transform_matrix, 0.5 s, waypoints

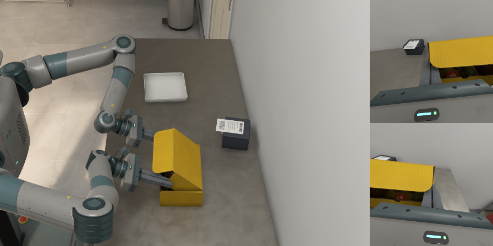R 660 -104 123, 92 -1 -39, -2 -100 -3, 2. L 658 105 121, 92 3 -39, 5 -100 3, 2. Base. Camera 657 -1040 1316, 4 72 -69, 100 -1 4
right matrix: 0.392 -0.023 0.920 0.660 -0.037 -0.999 -0.009 -0.104 0.919 -0.030 -0.393 0.123; gripper: 0.002
left matrix: 0.391 0.048 0.919 0.658 0.051 -0.998 0.030 0.105 0.919 0.035 -0.393 0.121; gripper: 0.002
base: 0.000 0.000 0.000

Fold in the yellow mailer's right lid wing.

right matrix: 0.385 -0.025 0.922 0.659 -0.040 -0.999 -0.011 -0.104 0.922 -0.033 -0.386 0.121; gripper: 0.000
left matrix: 0.384 0.045 0.922 0.656 0.050 -0.998 0.028 0.104 0.922 0.036 -0.386 0.120; gripper: 0.000
